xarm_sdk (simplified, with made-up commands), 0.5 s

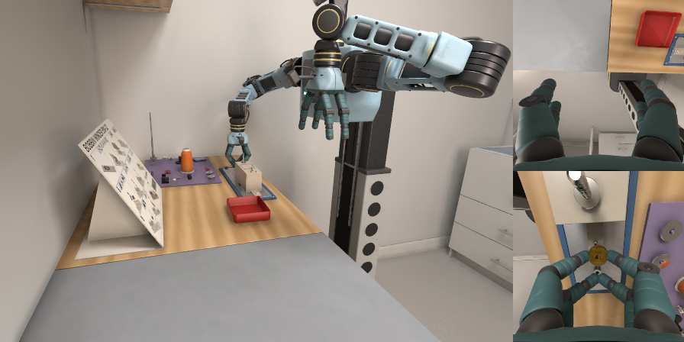R 330 -226 56, 0 -1 -100, 100 -6 0, 18, tips 18 -17 130, 19 17 130, -19 6 127, -19 -5 127. L 286 361 292, 0 0 -100, 0 -100 0, 112, tips 19 66 131, 19 -66 131, -19 -66 131, -19 66 131. Base. Camera 658 1001 406, -30 -91 -29, -95 31 2
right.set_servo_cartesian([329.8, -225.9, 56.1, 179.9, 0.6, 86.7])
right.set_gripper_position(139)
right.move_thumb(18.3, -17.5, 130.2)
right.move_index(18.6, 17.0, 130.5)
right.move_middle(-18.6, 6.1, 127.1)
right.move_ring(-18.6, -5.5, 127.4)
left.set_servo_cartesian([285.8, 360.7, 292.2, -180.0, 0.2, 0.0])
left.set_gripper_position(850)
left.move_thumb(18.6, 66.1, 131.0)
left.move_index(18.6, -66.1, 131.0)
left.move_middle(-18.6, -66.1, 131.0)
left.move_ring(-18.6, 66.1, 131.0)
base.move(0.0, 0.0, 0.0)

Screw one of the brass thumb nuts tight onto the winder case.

right.set_servo_cartesian([326.0, -220.0, 41.3, 180.2, 0.2, 88.9])
right.set_gripper_position(25)
right.move_thumb(18.3, -6.5, 126.2)
right.move_index(17.6, -1.0, 123.5)
right.move_middle(-18.6, 0.1, 124.2)
right.move_ring(-18.6, 1.5, 123.4)
left.set_servo_cartesian([285.5, 360.3, 292.4, -180.0, 0.1, 0.0])
